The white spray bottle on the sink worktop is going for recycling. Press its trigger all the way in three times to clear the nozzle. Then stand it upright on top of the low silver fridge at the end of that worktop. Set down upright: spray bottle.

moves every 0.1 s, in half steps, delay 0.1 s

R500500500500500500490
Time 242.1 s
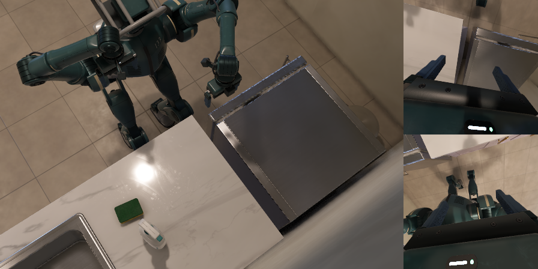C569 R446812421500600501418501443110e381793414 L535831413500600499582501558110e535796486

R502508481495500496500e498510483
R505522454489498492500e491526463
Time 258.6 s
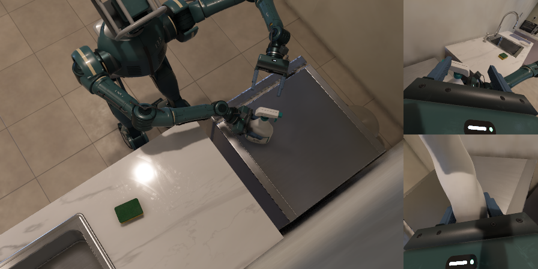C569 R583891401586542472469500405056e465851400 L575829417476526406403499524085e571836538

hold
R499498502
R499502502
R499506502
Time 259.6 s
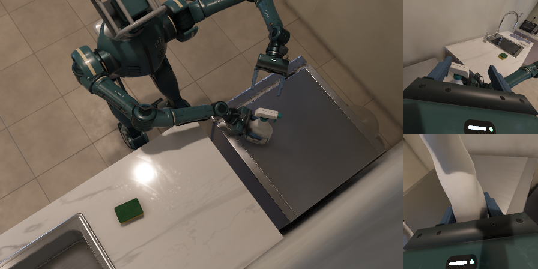C569 R583893401586542472469500405056e465853400 L575829417476526406403499524085e571836538

hold
hold
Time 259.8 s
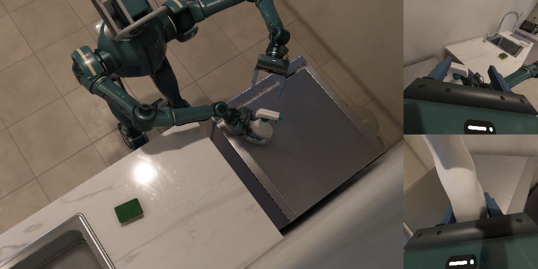C569 R583893401586543472469500405056e465853401 L575830417476526406403499524085e571836538

hold
hold
R500498500501500498516
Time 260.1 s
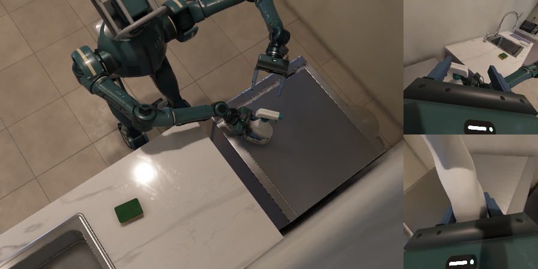C569 R583893401586543472469500405056e465853401 L575829417476526406403499524085e571836538

hold
hold
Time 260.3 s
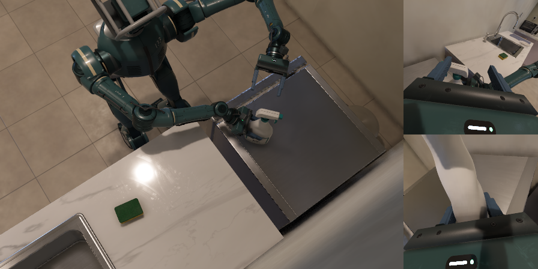C569 R583893401586542472469500405061e465853401 L575829417476526406403499524085e571836538

hold
R493500502500500500518
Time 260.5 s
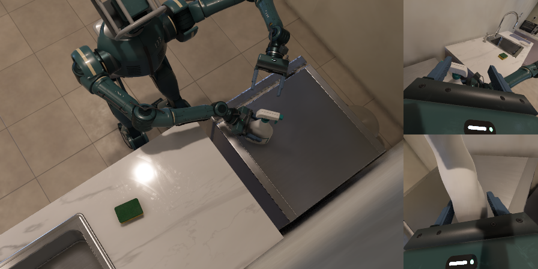C569 R583893401586542472469500405072e465853400 L575829417476526406403499524085e571836538

R480492507
R462482511
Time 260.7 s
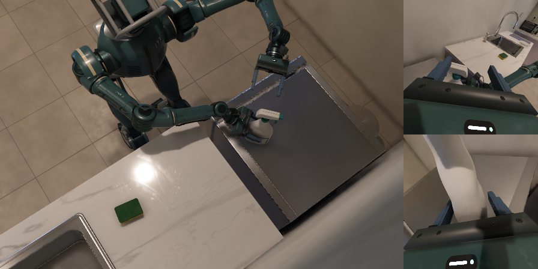C569 R583893401586542472469500405081e464853400 L575829417476526406403499524085e571836538

R445474516
R433468522
